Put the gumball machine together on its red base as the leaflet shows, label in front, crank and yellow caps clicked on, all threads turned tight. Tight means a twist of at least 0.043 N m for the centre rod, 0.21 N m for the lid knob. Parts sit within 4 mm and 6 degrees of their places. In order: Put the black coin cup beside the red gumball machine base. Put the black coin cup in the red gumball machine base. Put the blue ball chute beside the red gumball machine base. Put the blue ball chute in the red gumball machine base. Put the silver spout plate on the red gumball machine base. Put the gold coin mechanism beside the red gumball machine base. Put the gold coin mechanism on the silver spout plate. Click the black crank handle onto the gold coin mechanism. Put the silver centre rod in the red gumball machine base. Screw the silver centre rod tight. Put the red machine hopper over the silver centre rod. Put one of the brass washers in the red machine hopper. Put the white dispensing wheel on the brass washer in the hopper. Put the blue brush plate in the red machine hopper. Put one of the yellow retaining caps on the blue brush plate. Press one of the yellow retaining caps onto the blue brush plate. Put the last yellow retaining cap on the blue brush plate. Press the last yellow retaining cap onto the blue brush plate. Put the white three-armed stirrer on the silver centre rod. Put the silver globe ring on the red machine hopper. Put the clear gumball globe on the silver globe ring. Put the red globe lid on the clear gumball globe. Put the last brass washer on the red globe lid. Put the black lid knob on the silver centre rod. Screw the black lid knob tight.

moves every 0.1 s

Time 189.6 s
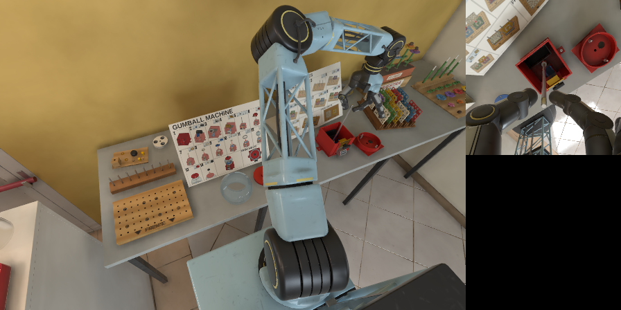C552 R626664445500600500597500477016t500479676i530620661m500519678r470621660e526568393

R500499500500455500500i500506495r500505496e507487493
R500499500500455500500
R500500499500455500500i500502498r500501499
R499500500500455500500e509485492
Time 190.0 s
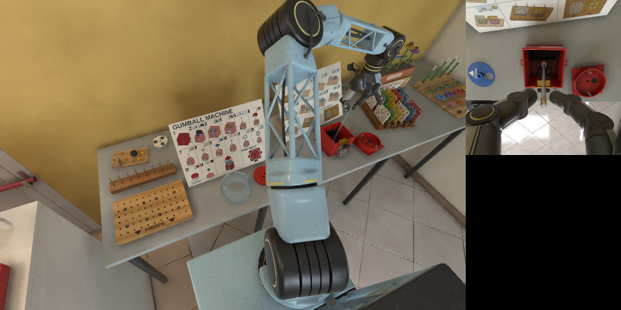C552 R626664445500600500591500541017t500479676i530623658m500519678r470624657e530562390

R500500500501454500500
R499500500500453500500e510486492
R500499499500453500500i500503497
R500499500500453500500i500503497e512487491
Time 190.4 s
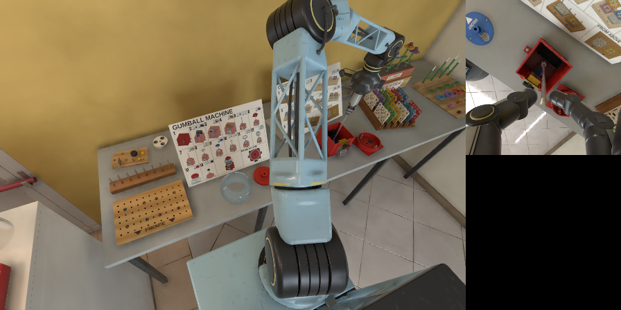C552 R627664444500600500545500589017t500479676i530620661m500519678r470624657e534556386

R500499500501453500500i500503497
R500500500500453500500i500503497e512488491
R500499500500454500500i500503497
R500500500500454500500i500503497
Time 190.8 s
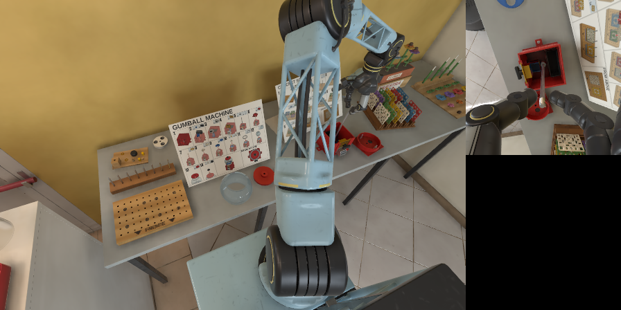C552 R626664445500600500480500598017t500479676i530617663m500519678r470624657e539551382

R500499500501453500500i500503497e514488489
R500499499500453501500
R499499500500452500500i500505496
R500500500500452500500e515489489
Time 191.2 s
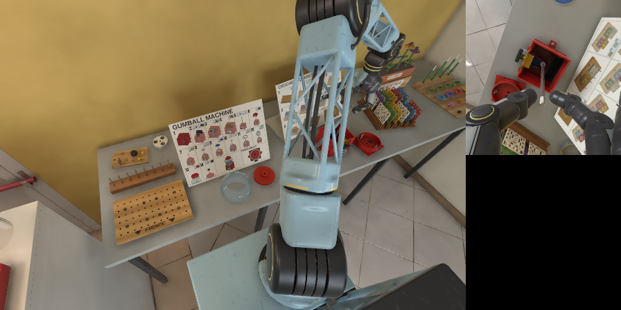C552 R626664444500600500422500563017t500479676i530617664m500519678r470624657e546546377

R500499500501451500500
R500499500501451500500i500505496e515491490
R500500500500451500500i500504496
R499500500500452500500
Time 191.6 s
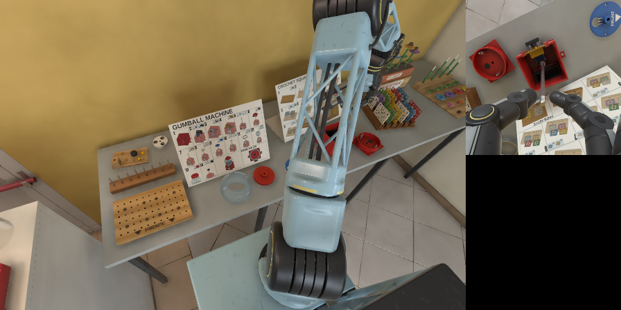C552 R626664445500600500400500497017t500479676i530621660m500519678r470624657e552542373

R500500500500455500500i500504496
R500499500500471501500
R500499500
R499500501500499500500
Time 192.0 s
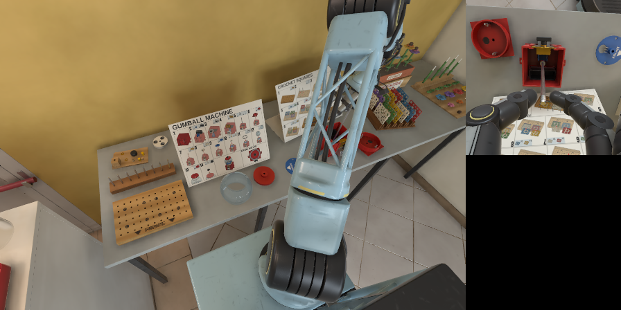C552 R626664445500600500407500463017t500479676i530621660m500519678r470624657e557540370

hold
Rt500501500i500503497m500499500
Rt500505500m500496500
hold
Rt500505500i500504496m500496500
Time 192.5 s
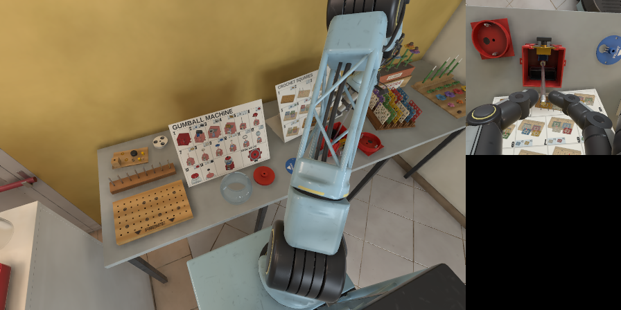C552 R626664445500600500407500464011t500482676i530620661m500516678r470624657e557540370

Rt500505500m500496500
Rt500505500m500496500
Rt500499500m500496500
Rt500501500m500499500
Rt500505498i500503497m500493497r500498502
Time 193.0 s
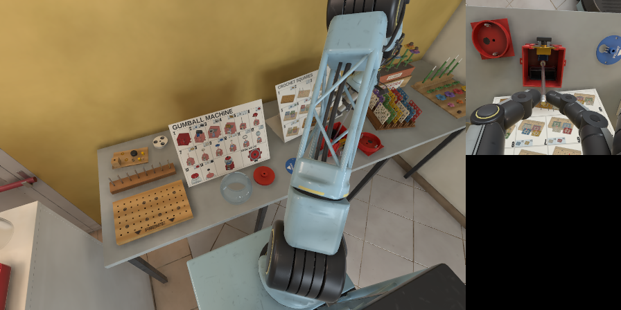C552 R626664445500600500407500464006t500484676i530620661m500513678r470624657e557540370

Rt500511496i500499500m500487494r500493506
R500500499500503500500t500514494i500496503m500482492
R500500499500519500500i500494504m500483492r500492506e491503505
R500500499500537500500i500496503m500483492r500492506
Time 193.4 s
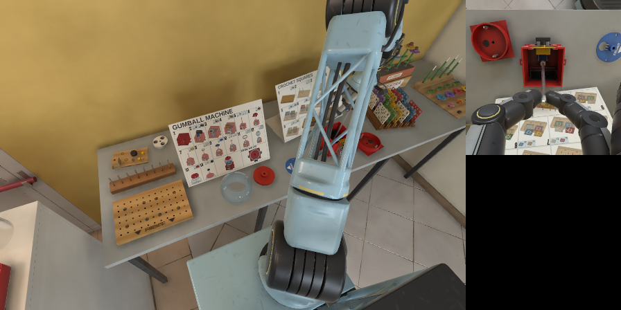C552 R626664445500600500404500473002t500486676i530612668m500512677r470617663e556540371

R499500499500547500500i500498502r500492506
R499500499500549500500r500492505e482508511
R499500499500549500500i500500499r500492505
R499500499499549500500i500499500r500492505
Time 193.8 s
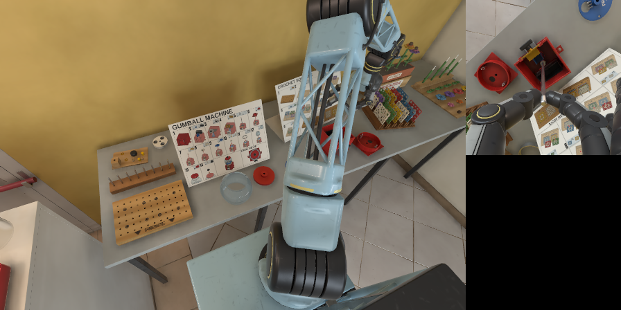C552 R627664445500600500408500539002t500486676i530608670m500511677r470607670e549543375

R499500499499549500500i500496502r500492505e483511512
R499500499499549500500i500493504r500493504
R498500500500549500500e482512512
R498500500500549500500i500494503
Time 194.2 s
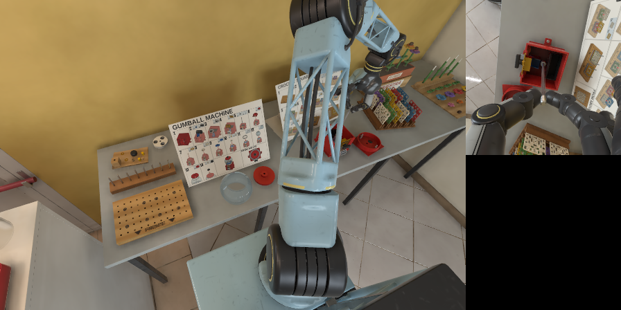C552 R627664445500600500455500589002t500486676i530602673m500511677r470599675e543548380

R498500500499549500500
R498500500499548500500i500496502r500498501e485514511
R498500500500547500500i500496502
R498500500500547500500e485515511
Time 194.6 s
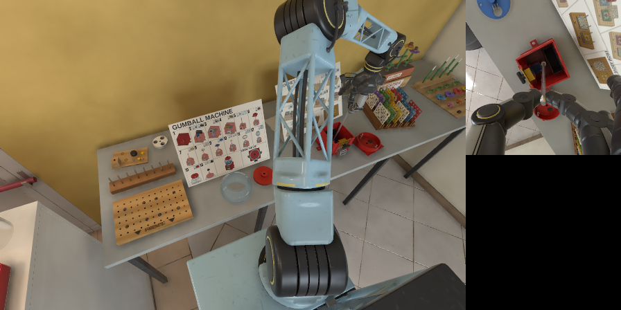C552 R627664444500600500522500598002t500486676i530598675m500511677r470598675e537553384

R498500501500547500500
R498500501499547500500
R498500501500547500500e487516510
R498500502500547500500
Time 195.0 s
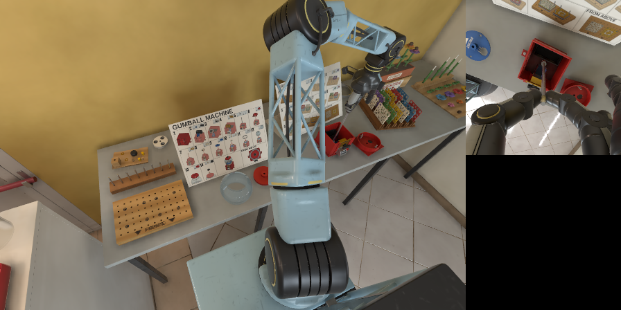C552 R627664444500600500578500563002t500486676i530596676m500511677r470597676e531559388

R498500502500547500500
R499500502500547500500e490517510
R499500502500547500500
R499500502500546500500
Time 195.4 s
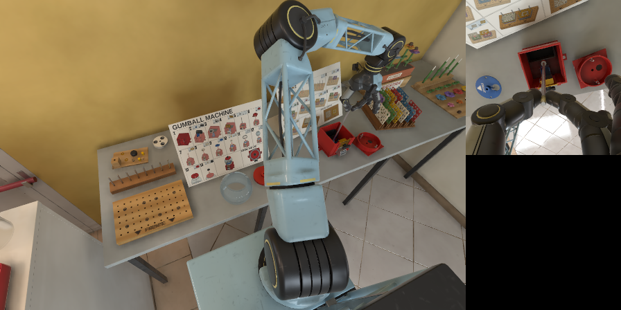C552 R627664444500600500600500501002t500486676i530596676m500512677r470597676e527566392

R500500502500546500500e493516508
R500500502500545500500
R500500502500545500500e493518508
R501500502500545500500
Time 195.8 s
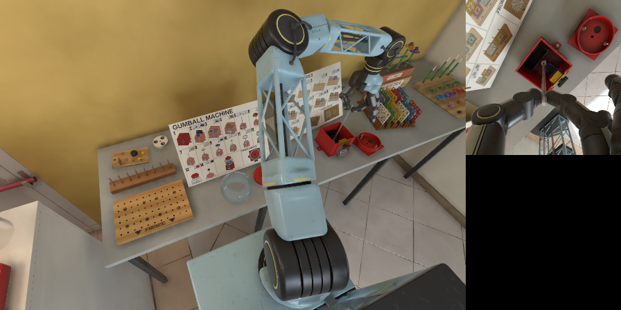C552 R626664444500600500581500441002t500487675i530596676m500512677r470597676e524572395

R501500502500546500500
R501500501500546500500e495516507
R501500501500546500500
R501500501500545500500
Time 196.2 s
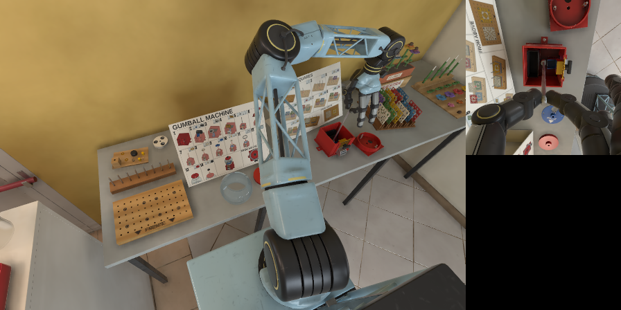C552 R626664444500600500528500404002t500487675i530596676m500512677r470597676e522578397

R502500500500545500500e497514505
R502500500500545500500
R502500500499545500500e497515505
R502500500500541500500
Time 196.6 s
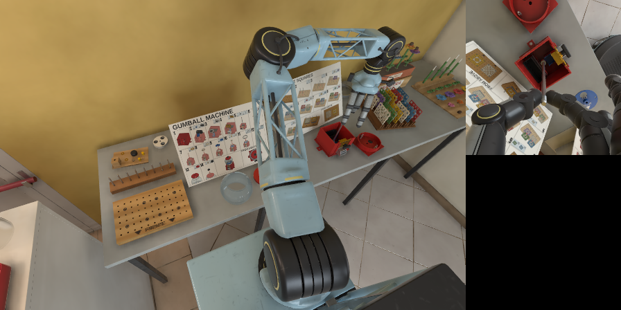C552 R626664445500600500466500406002t500487675i530596676m500512677r470597676e521583399

R501500500500526500500
R501500499500511500500
hold
hold
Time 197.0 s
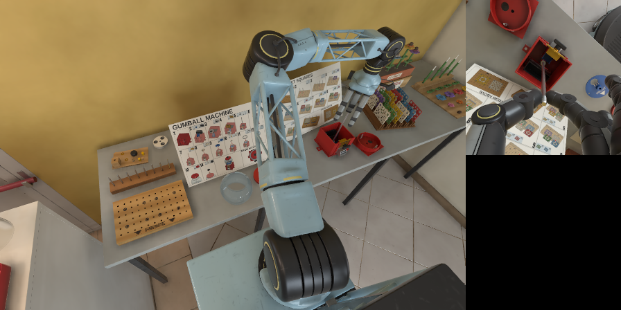C552 R626664445500600500444500417002t500487675i530596676m500512677r470597676e520585400

R500500500
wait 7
R500500500500498500500t500511495i500499500m500483493
R501500499500490500500t500505498m500492497
R502500499500480500500t500499500i500501500m500499500
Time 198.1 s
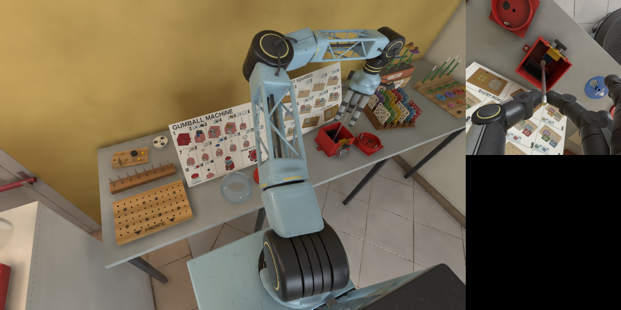C552 R626664445500600500449500414002t500487675i530595676m500512677r470597676e520584400

R501500499500469500500i500501500m500501500e502492497
R501500499500461500500t500499500
R501500500501457500500m500500499e502489496
R500500500501456500500t500499500m500501500
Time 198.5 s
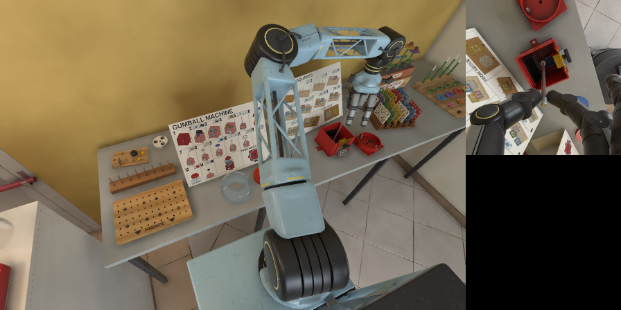C552 R627664445500600500498500400006t500485676i530596676m500514678r470597676e522580398

R500500500501456500500t500494500i500503498m500504500r500503498
R500500500500455500500t500493500i500515491m500506500r500515491e504487495
R500499500500455500500t500495500i500517490r500517490
R499500500500455500500i500516490m500502500r500516490e504487494
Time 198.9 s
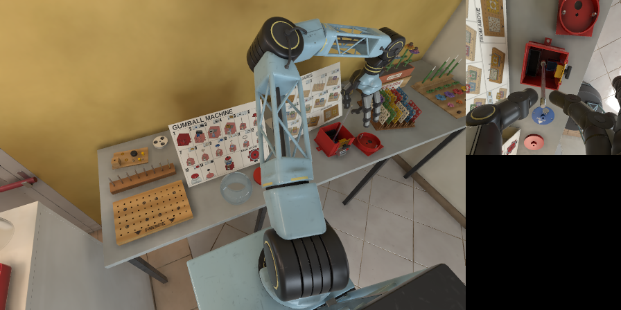C552 R627665445500600500559500419017t500479676i530608670m500519678r470609669e524575396

R499499500501455500500i500514490r500514489
R500499499501455500500i500512491r500510492e505486493
R500499500500456500500r500507494
R500500500500456500500i500504496
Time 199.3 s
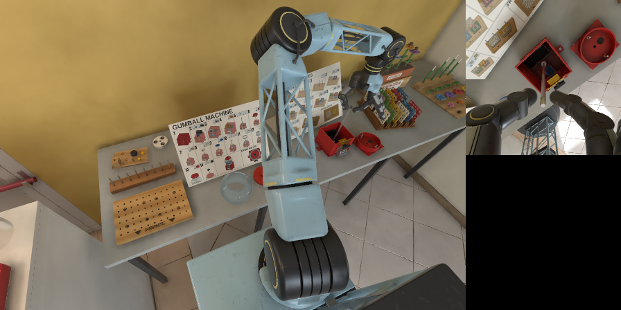C552 R627664445500600500596500471018t500479676i530623658m500520678r470624658e526568393

R500499500500455500500r500501499e507485493
R499499499501455500500i500501499r500503497
R499500500501454500500
R500500500500454500500e510486492
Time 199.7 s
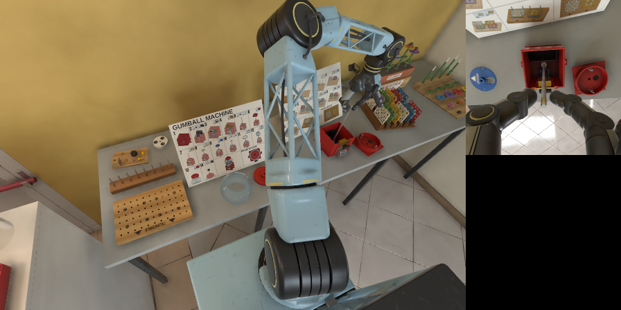C552 R626665445500600500594500535018t500479676i530625657m500519678r470622659e530562390

R501499500500454500500
R499500501500454500500e510488492
R499499500500454500500
R500499499500454500500
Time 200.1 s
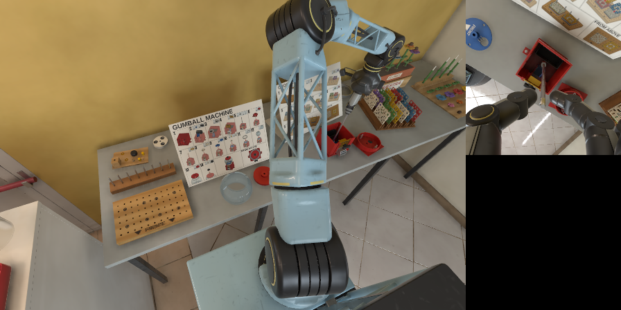C552 R626664445500600500552500585018t500479676i530625657m500519678r470623659e534556386

R500499500501453500500e512486490
R500500499501453500500
R499500500500452500500
R500499500500452500500e514488490
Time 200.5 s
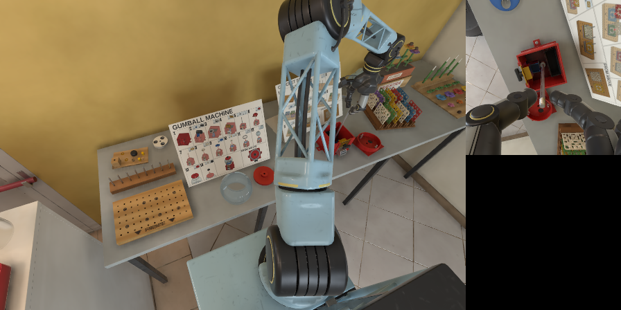C552 R627664445500600500486500599018t500479676i530625657m500519678r470623659e540550382

R500499500500452500500
R500500500500452500500
R500499500500452500500e515489489
R500499499500452500500
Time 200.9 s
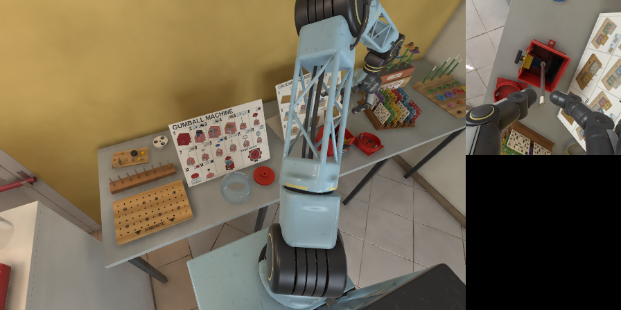C552 R627664445500600500426500567018t500479676i530625657m500519678r470623659e546545377

R499499500501452500500
R500500500501452501500e516491490
R501500500500452501500
R500500500500452500500
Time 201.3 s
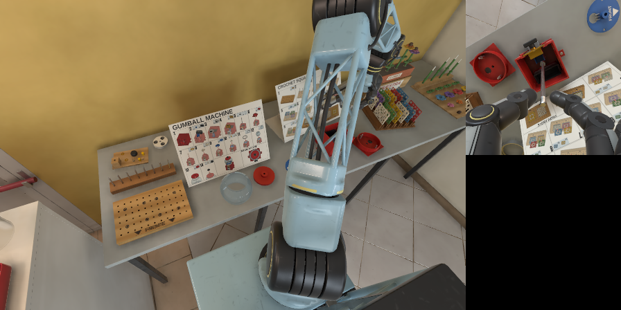C552 R627665445500600500400500504018t500479676i530625657m500519678r470623659e553542373

R499499500501452500500
R500499499501456500500e513494490
R500499500500473500500
R500501501500490500500
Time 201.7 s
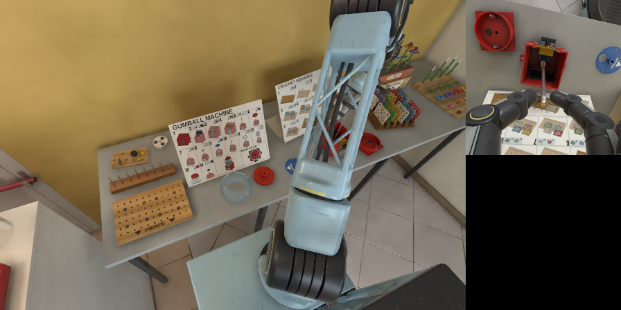C552 R626664445500600500414500449018t500479676i530625657m500519678r470623659e558539369

R499500501
hold
Rt500502500m500499500r500502498
Rt500505500m500496500
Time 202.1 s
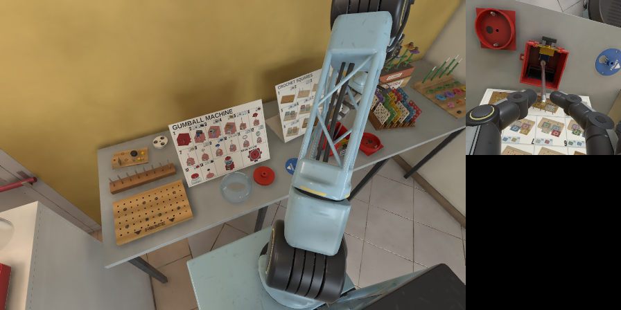C552 R626664445500600500415500448017t500479676i530625657m500519678r470622659e558539369

hold
Rt500505500m500496500
Rt500505500m500496500
Rt500505500m500496500
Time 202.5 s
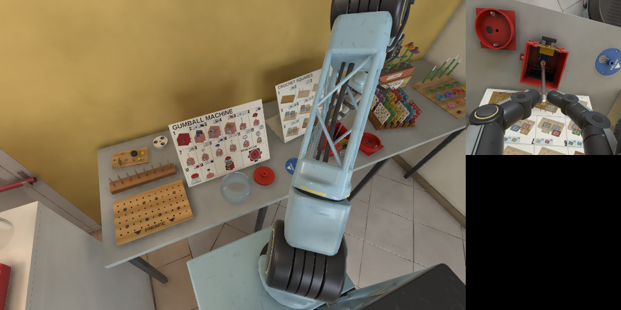C552 R626664445500600500415500448007t500484676i530625657m500515678r470622660e558539369

Rt500499500m500496500
Rt500501500m500499500
Rt500507497i500497503m500490496r500501499
Rt500515494i500493506m500482491r500498502
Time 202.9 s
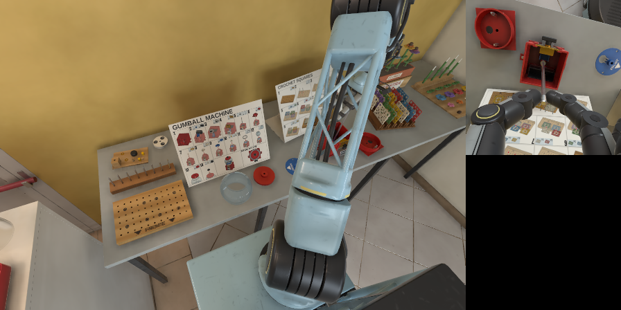C552 R626664445500600500415500448003t500486676i530624658m500512678r470621661e558539369

R500500500500504500500t500518492i500493506m500476488r500494505
R500500499500521500500i500492506r500492506
R500499499499539500500i500492506m500476488r500491506
R500499499499548500500i500492506r500493505
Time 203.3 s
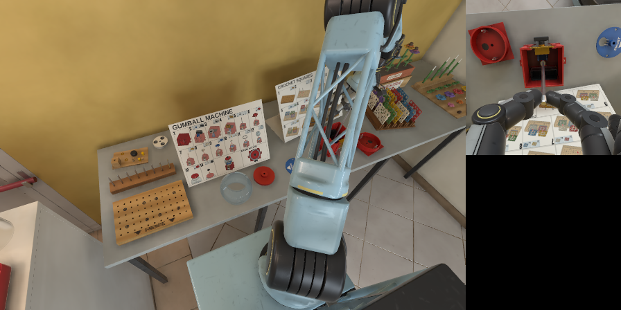C552 R627664445500600500402500482001t500487676i530614666m500511677r470611668e556540371

R499500499499549500500i500492505r500492505e481508512
R499500499500549500500i500492505r500492505
R499500499500549500500i500493504
R499499499499549500500i500492504r500495503e482510511
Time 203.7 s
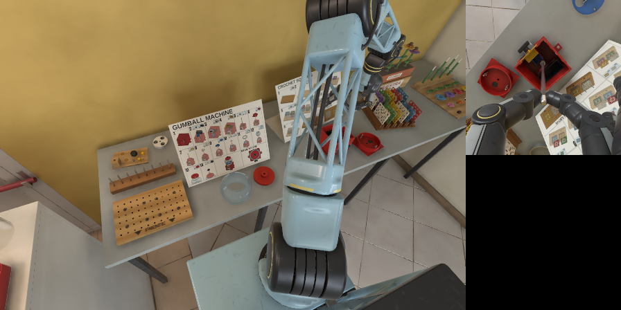C552 R627665445500600501413499550001t500487676i530604672m500511677r470603673e550544375

R498500499499548500500
R498500499499548500500t500517492i500494503r500497501
R498500499500549500500i500494503m500477489e483511511
R498500500499549500500r500498501
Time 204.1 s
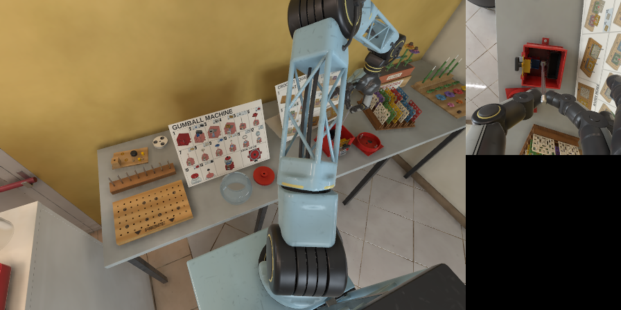C552 R627664445500600500465500594001t500487676i530597676m500511677r470600674e543548380

R497500500499543500500r500496502
R498500500500535500500
R498500500500529500500e489509507
R497500501500527500500
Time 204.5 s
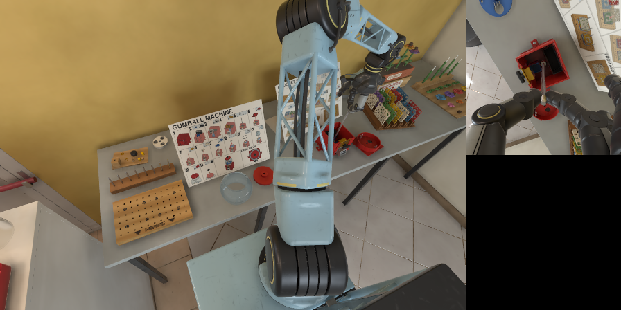C552 R627664444500600500514500599001t500487676i530595676m500511677r470596676e538552383

R497500501499526500500
R498500501500526500500
R498500502500527500500e491509507
R498500501500527500500
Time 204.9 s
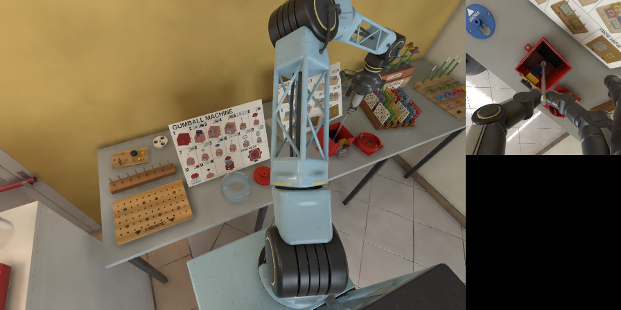C552 R627664444500600500550500587001t500487676i530595676m500511677r470596676e535555386

R498500502500527500500
R498500502500526500500
R498500502500526500500e493510506
R498500502500527501500
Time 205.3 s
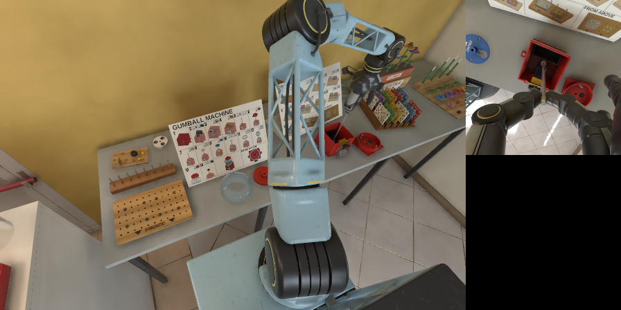C552 R627664444500600500578500562001t500487676i530595676m500511677r470596676e532559388

R498500502500527501500
R499500502500527500500e493510506
R499500502500527500500
R498500503500527500500
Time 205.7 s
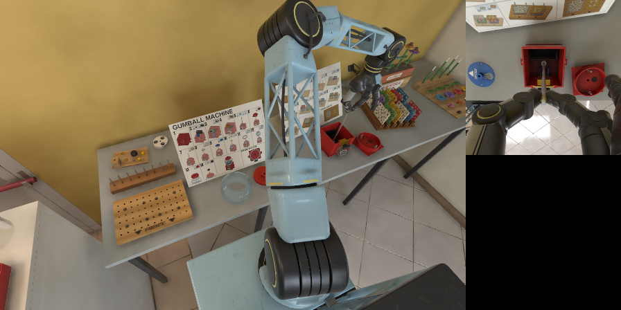C552 R627664444500600500596500528001t500487676i530595676m500511677r470596676e530562390

R499500503500527500500e494511506
R499500503500527500500
R499500503500527500500
R500500503500527500500
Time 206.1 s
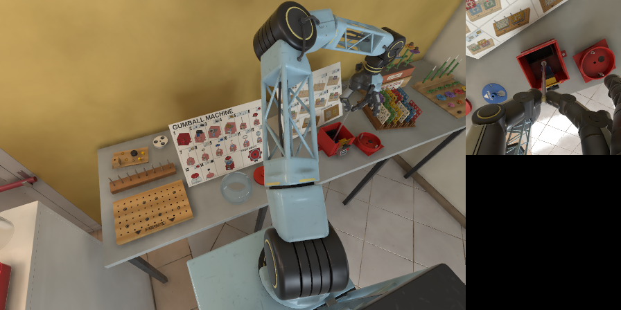C552 R626664444500600500599500490002t500487676i530595676m500512677r470596676e527566392

R500500502500527500500e495511506
R500501502500527500500
R500501502500527500500
R501500501500527500500
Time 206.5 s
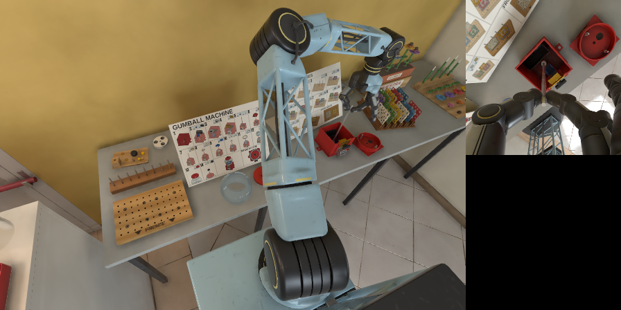C552 R626664445500600500588500453002t500487675i530595676m500512677r470596676e525570394

R500501501500527500500e496511505
R500501501500527500500
R500500501500527500500
R501500501500527500500e497510504
